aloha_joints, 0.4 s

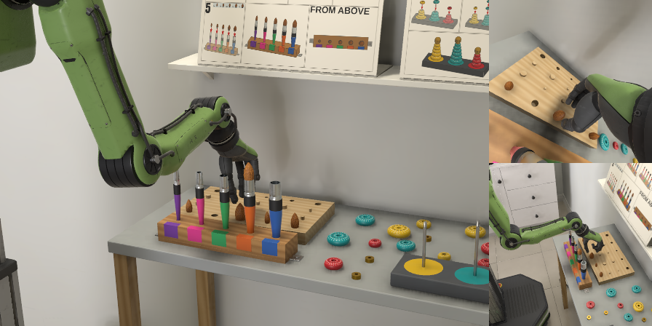R joints 8 9 90 -66 2, 521 -245 86, -9 -13 -99, 100 -6 -8, 32, tips 15 24 124, 23 70 126, 6 71 126, -10 40 66. Torso joints 861. Base. Camera -969 -985 707, 85 42 -31, 43 -90 -3
[0.146, 0.156, 1.571, -1.158, 0.029, 0.33, 0.015, 0.024, 0.124, 0.023, 0.070, 0.126, 0.006, 0.071, 0.126, -0.010, 0.040, 0.066, 0.861, 0.000, 0.000, 0.000]

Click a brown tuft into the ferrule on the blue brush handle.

[0.142, 0.153, 1.541, -1.122, 0.022, 0.33, 0.015, 0.023, 0.124, 0.023, 0.070, 0.126, 0.007, 0.071, 0.126, -0.010, 0.041, 0.066, 0.861, 0.000, 0.000, 0.000]
